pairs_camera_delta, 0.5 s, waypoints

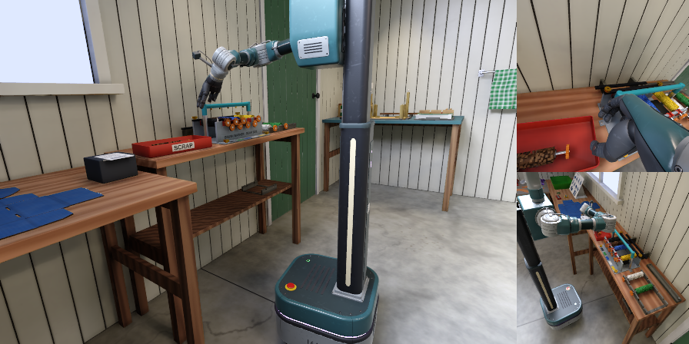R -244 -286 1217, -37 92 14, -27 -25 93, 45, tips 15 17 124, 23 77 126, 6 77 125, -10 40 66, -22 39 60. Base. Camera 1015, -4 -97 -25

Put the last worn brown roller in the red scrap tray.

position x=+69 y=-43 z=+99 rotation rx=+4.2 ry=+34.2 rz=+4.2 thumb thumb_x=+0 thumb_y=+0 thumb_z=+0 index index_x=+0 index_y=+0 index_z=+0 middle middle_x=+0 middle_y=+0 middle_z=+0 ring ring_x=+0 ring_y=+0 ring_z=+0 little little_x=+0 little_y=+0 little_z=+0 | base forward=+0 left=+0 turn_left=+0.0
